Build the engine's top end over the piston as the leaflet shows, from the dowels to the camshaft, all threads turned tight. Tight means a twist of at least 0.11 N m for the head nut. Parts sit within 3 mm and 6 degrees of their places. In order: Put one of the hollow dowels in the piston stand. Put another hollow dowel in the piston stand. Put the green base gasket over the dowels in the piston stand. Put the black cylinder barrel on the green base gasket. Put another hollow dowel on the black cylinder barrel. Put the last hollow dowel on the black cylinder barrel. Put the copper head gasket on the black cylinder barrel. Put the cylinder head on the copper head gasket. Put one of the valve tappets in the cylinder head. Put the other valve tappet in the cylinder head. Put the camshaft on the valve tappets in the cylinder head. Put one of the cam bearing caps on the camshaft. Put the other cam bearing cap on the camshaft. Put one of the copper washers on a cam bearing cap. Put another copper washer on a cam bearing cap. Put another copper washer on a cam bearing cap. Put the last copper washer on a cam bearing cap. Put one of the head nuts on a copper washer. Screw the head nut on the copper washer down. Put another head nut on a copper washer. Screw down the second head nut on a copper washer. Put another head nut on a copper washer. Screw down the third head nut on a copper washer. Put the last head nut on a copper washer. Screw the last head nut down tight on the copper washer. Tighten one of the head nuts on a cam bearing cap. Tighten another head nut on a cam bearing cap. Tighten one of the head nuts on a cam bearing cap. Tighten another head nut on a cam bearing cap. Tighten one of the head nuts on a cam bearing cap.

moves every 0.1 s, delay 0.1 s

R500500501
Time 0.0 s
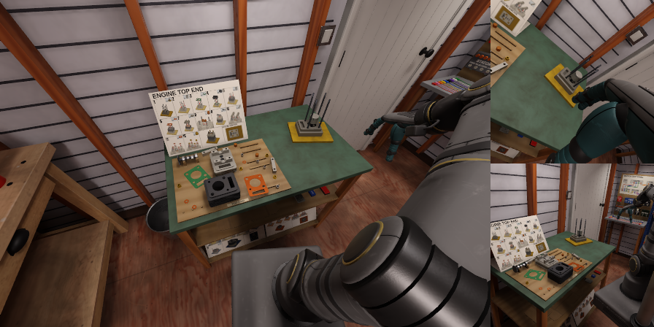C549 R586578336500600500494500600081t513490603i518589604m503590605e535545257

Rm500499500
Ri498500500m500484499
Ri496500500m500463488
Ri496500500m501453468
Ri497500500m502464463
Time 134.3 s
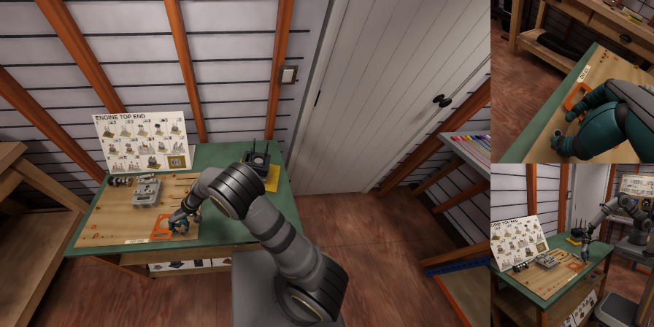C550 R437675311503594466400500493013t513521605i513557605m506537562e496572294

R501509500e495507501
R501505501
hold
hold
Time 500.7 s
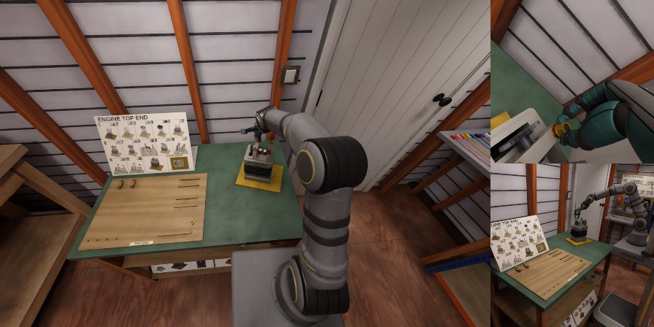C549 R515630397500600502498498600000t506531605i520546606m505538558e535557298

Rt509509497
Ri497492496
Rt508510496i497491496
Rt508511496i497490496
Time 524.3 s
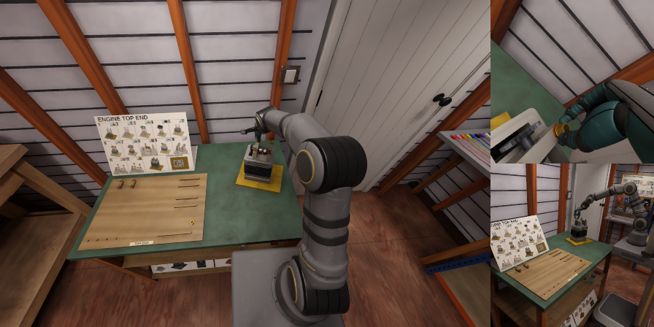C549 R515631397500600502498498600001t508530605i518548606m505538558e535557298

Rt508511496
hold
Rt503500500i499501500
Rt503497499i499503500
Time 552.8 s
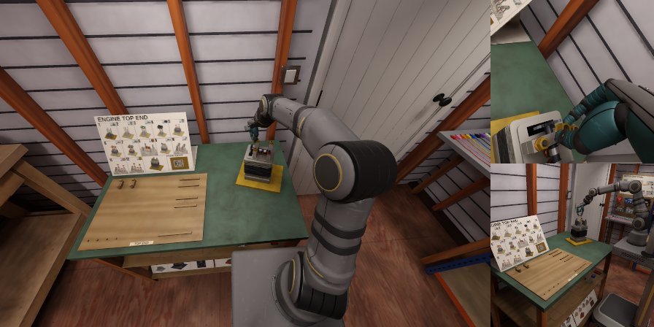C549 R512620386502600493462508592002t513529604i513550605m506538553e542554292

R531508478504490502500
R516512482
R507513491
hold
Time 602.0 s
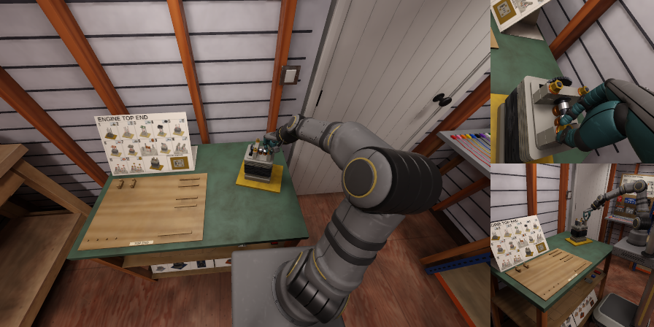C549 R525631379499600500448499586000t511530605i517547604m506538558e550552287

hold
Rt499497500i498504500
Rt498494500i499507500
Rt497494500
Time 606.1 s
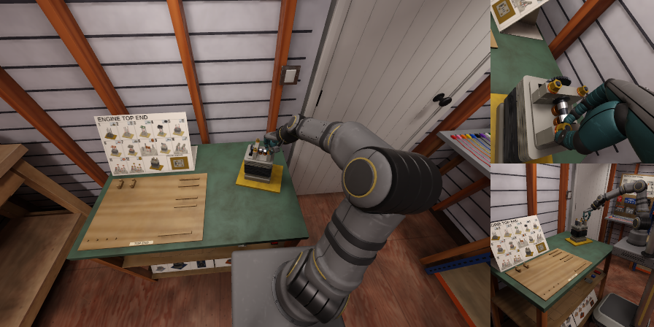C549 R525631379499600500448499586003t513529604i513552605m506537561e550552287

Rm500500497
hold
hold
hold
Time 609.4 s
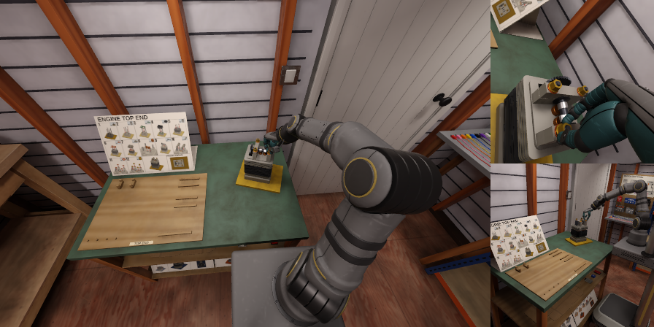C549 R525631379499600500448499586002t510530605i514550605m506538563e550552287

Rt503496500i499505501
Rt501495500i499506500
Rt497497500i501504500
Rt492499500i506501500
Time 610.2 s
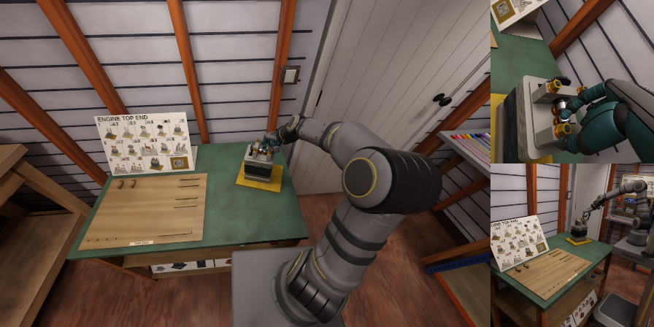C549 R526631379499600501448499586006t503527605i522554605m506538563e550552287

Rt508511498i495489497
Rt510508499
Ri497495499
Rt509507499
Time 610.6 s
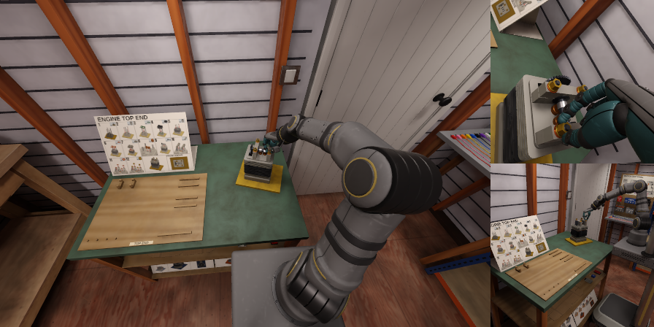C549 R526631379499600501448499586000t504533604i521546604m506538563e550552287

Rt509507498i497495498
Rt509508497i497495497
Rt509509497i496494497
Rt509510496
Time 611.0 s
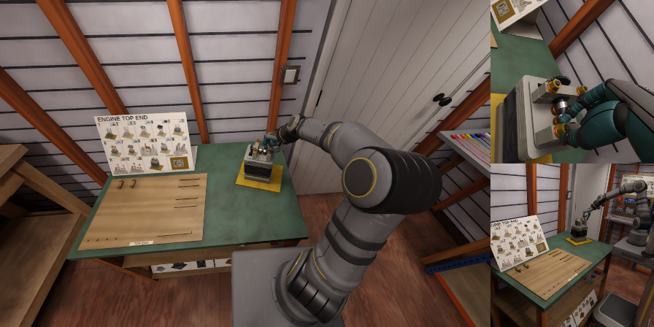C549 R526631379499600501448499586000t506531605i519548605m506538563e550552287

Rt509510496i497493497
hold
Rt504500500i498502500
Rt503497500i499504500
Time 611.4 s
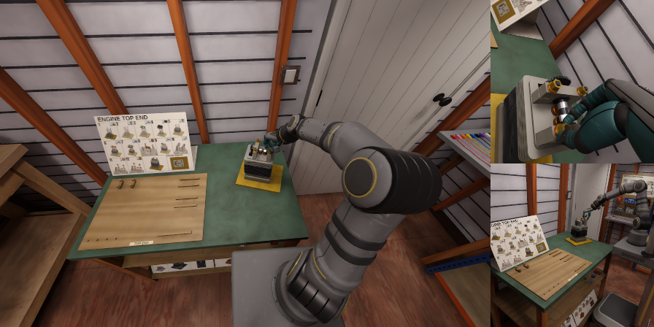C549 R526631379499600501448499586002t511530604i513550605m506538563e550552287

Rt502495500i499506500
Rt500496500i500505500
Rt495498500i505503500
Rt490502500i509499500
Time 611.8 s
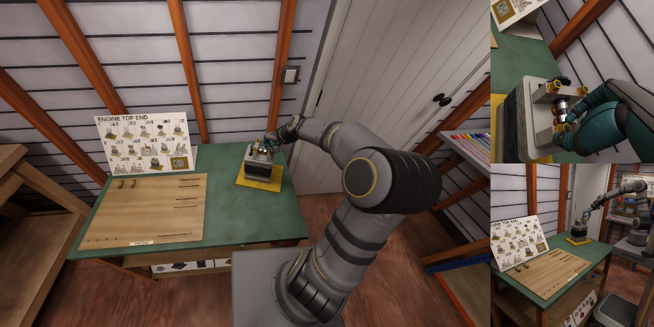C549 R525631379499600500448499586009t514525605i513555605m506538563e550552287

Rt489505500i511495500
Rt493506500i507494500
Rt500508499i501492499
Rt506511499i496490498
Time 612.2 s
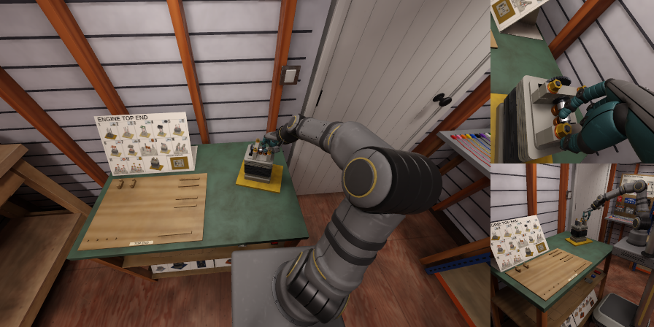C549 R526631379499600501448499586004t503528605i524552605m506538563e550552287

Rt508512498i494489497
Rt509507499i496494498
hold
Rt510507498i498496498
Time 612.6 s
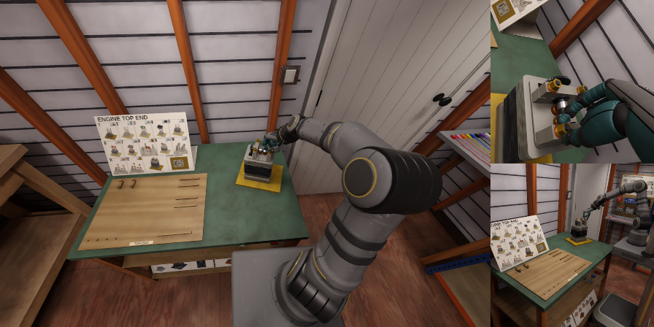C549 R526631379499600501448499586000t504533605i520546604m506538563e550552287

Ri497495498
Rt509509497
Rt509510496i497494497
Rt509510496i497493497
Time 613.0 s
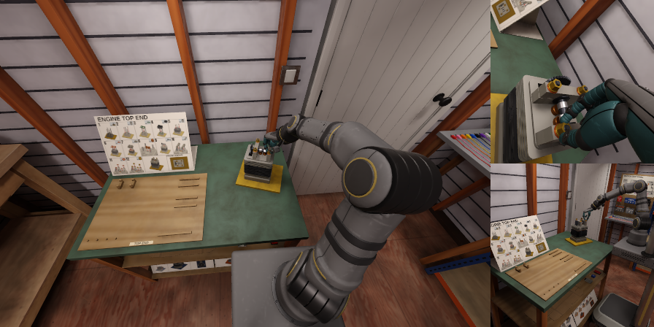C549 R526631379499600501448499586000t507530605i518548605m506538563e550552287

Rt508511496
hold
Rt504499500i499503501
Rt503496500i499506501
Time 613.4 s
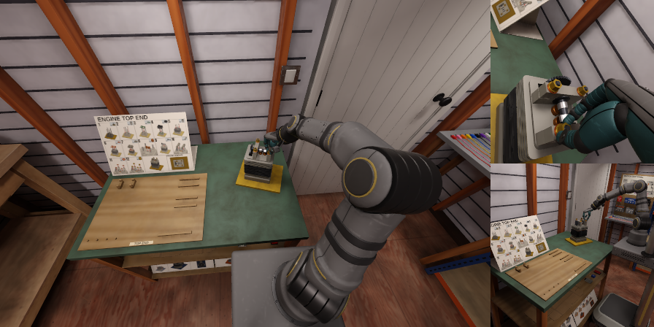C549 R526631379499600501448499586002t511529605i513550605m506538563e550552287

Rt502495500i499506500
Rt497497500i502504500
Rt492500500i508500500
Rt489504500i511497500
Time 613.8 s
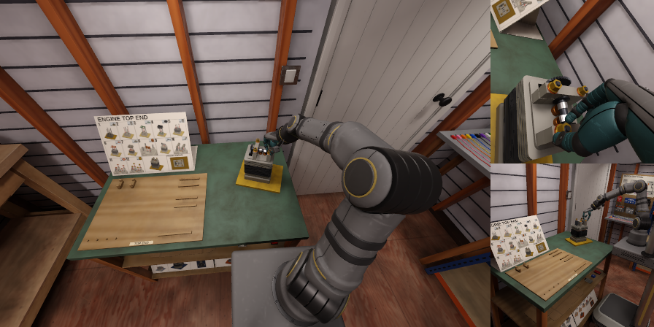C549 R525631379499600501448499586009t513525605i513556605m506538563e550552287

Rt490505500i509495500
Rt496507499i503494499
Rt504510499i498491498
Rt509512498i495489497
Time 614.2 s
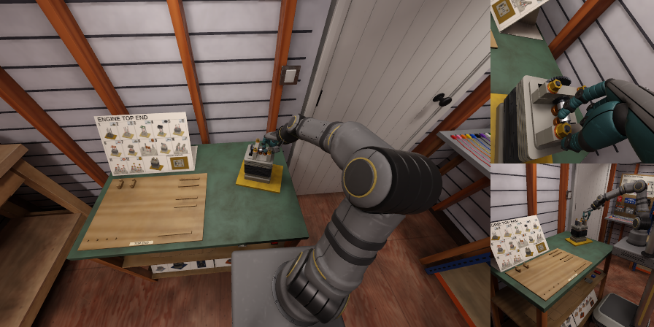C549 R526631379499600501448499586003t502529605i524551605m506538563e550552287

Rt510508499i496492498
Ri497495499
Rt509507498i497496498
Ri497495498
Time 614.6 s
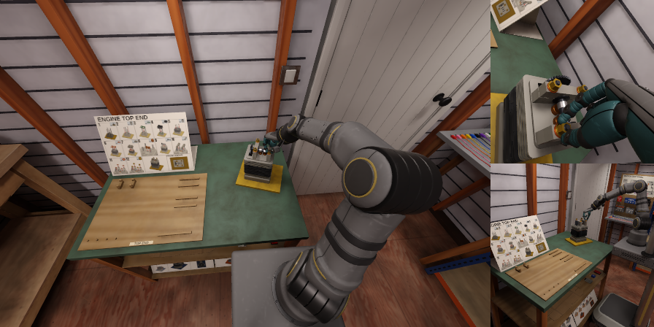C549 R526631379499600500448499586000t506531605i521546604m506538563e550552287

Rt507509497i497496498
Ri497495498
Rt507510496i497495497
Ri497494498
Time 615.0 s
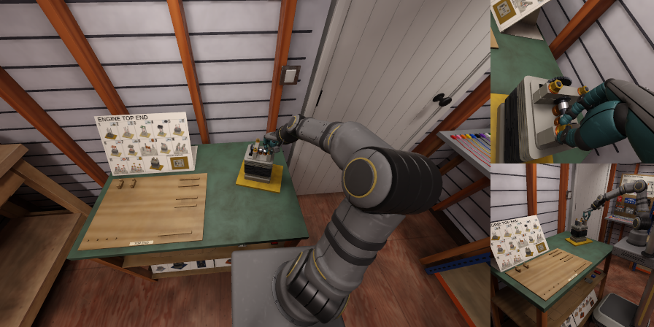C549 R525631379499600500448499586000t511530605i517547604m506538563e550552287

R502500502t505511496
Rt501499500i498504501
Rt499495500i498507500
Rt498491501i499509501
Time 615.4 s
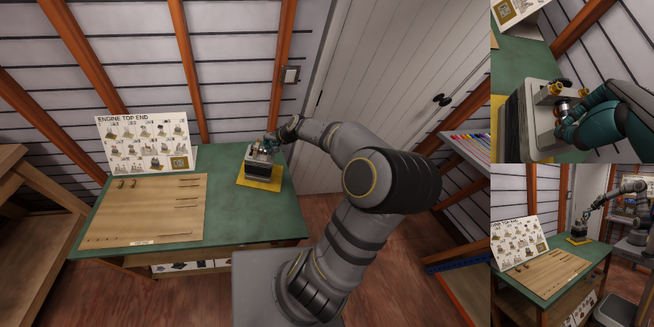C549 R526628377499600500447499585000t517533604i514548605m506538563e552549285

Rt496494500i501506500
Rt492498500i506502500
Rt488502500i509498500
Rt488505500i510495500
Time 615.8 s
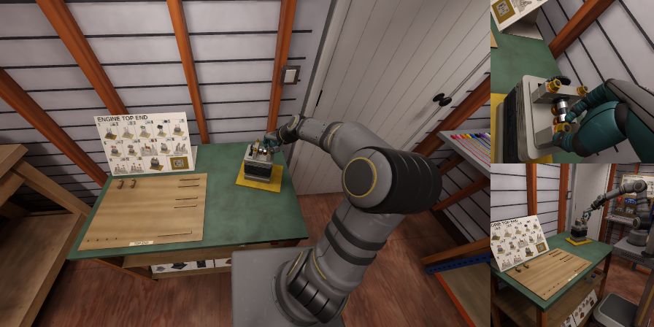C549 R526631379499600500448499586009t512525605i515556605m506538563e550552287

Rt494506500i506494500
Rt501509499i500492499
Rt507511498i495490497
Rt509511498i495489497
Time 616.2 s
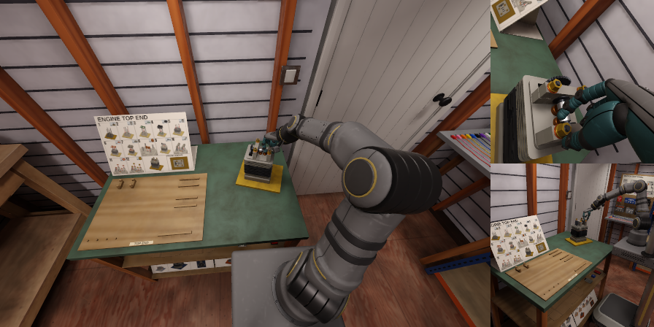C549 R526631379499600501448499586000t502531605i524550605m506538563e550552287

Rt509507499i497495498
Rt509506499
Rt509507498i497495498
Rt509507498i496495498
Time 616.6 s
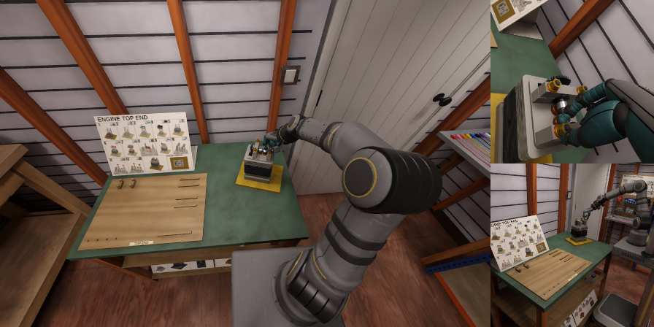C549 R526631379499600501448499586000t505532605i520546604m506538563e550552287

Rt510508497
Ri496494497
Rt511510497
hold
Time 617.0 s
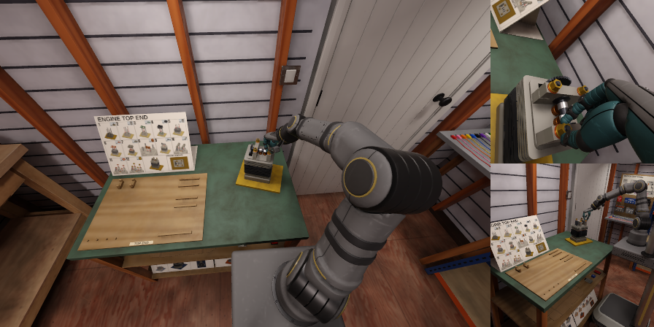C549 R525631379499600500448499586000t506531604i516548605m506538563e550552287

hold
Rt507497500i498504500
Rt507495500i498507500
Rt505495500
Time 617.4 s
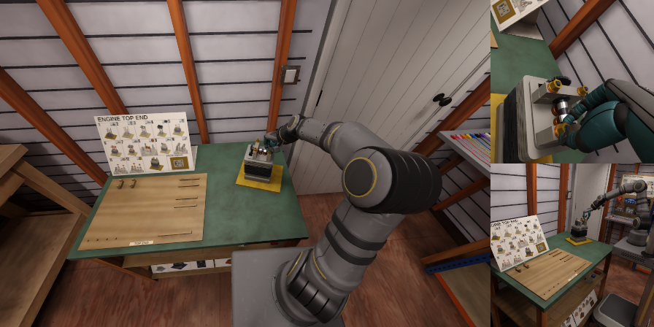C549 R526631379499600500448499586002t508529605i514550605m506538563e550552287

Rt498498500i504503501
Rt491501500i508500500
Rt488504500i511496500
Rt491506500i508494500
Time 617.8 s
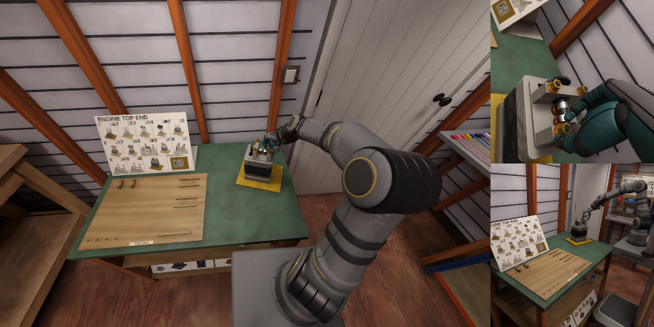C549 R526631379499600501448499586009t510525605i517556605m506538563e550552287

Rt498508499i502493499
Rt506510499i497491498
Rt509511498i495489497
Rt509507499i496493498
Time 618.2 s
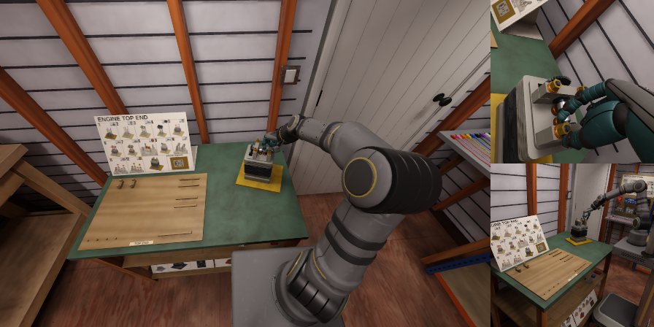C549 R526631379499600501448499586000t503532605i522548604m506538563e550552287

Rt508507499
Rt508507499i497495498
Rt508508498
Rt508508498
Rt509508497i498494497
Rt509509497i497494497
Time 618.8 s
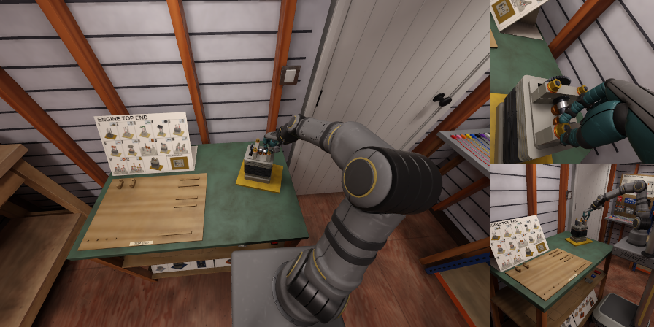C549 R526631379499600501448499586000t506531605i519548605m506538563e550552287

hold
hold
Rt503498500i499503501
Rt502495500i500506501
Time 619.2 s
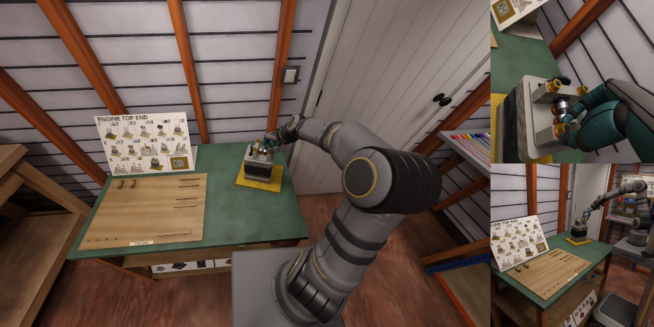C549 R526631379499600500448499586000t507531605i516549604m506538563e550552287

Rt502495500i501507500
Rt499497500i503504500
Rt495500500i505500500
Rt493503500i507497500
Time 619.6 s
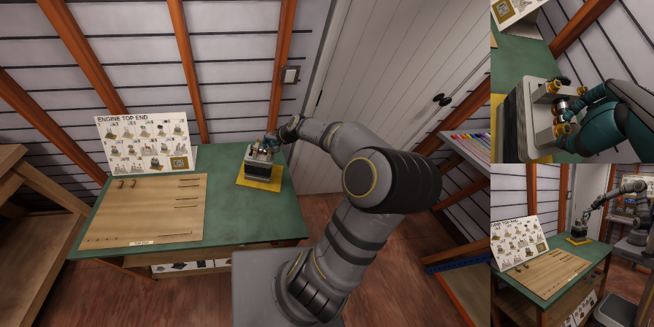C549 R526631379499600501448499586008t508526605i518555605m506538563e550552287

Rt494505500i506496500
Rt498506500i502495500
Rt504509499i498492498
Rt508511498i494489497
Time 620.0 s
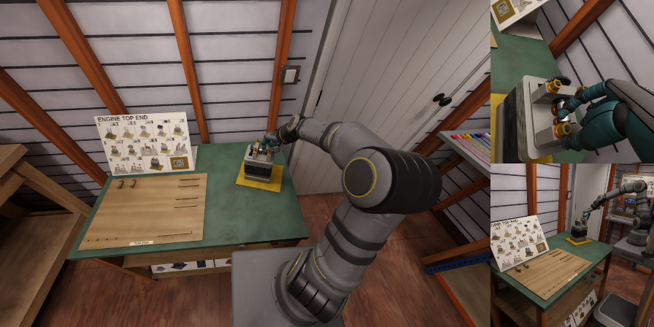C549 R526631379499600501448499586001t502531605i524551605m506538563e550552287

Rt510508499i495492498
hold
Ri498495498
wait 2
Rt508508498i498495498
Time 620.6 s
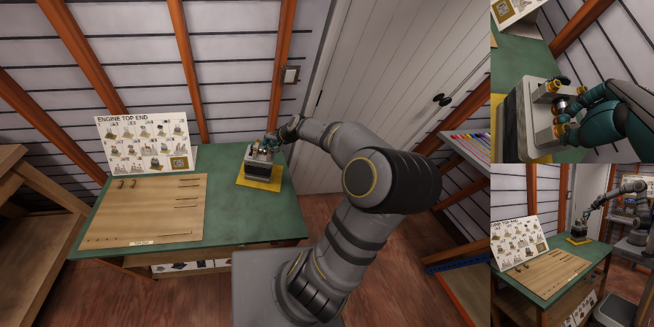C549 R526631379499600501448499586000t506531605i519548605m506538563e550552287

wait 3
Rt505510497i498493497
Rt503506498i500496498
Rt499499500i502503500
Rt498496500i503506500
Rt499496500i501506501
Rt503496500i498505501
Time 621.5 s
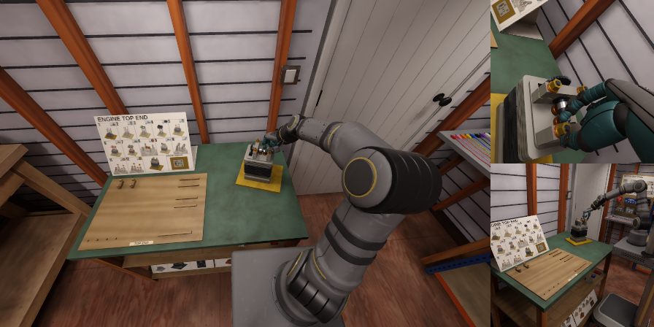C549 R526631379499600500448499586003t505529605i521552605m506538563e550552287

Rt506496500i494504500
Rt508497500i493503500
Rt499500500i501500500
Rt500499500i500499500
